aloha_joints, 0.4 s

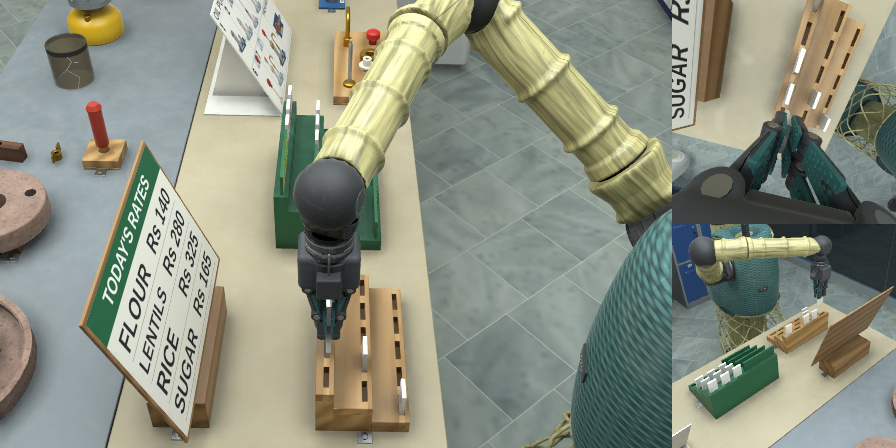R joints 128 19 76 105 -55 -81 -23, 591 111 222, -1 1 -100, -98 -20 1, 6. Torso joints 474. Camera 459 763 1027, 14 -72 -68, -98 -21 2
[2.235, 0.325, 1.325, 1.832, -0.953, -1.413, -0.396, 0.06, 0.474]

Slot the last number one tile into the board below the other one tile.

[2.275, 0.476, 1.326, 1.881, -0.938, -1.494, -0.474, 0.00, 0.473]
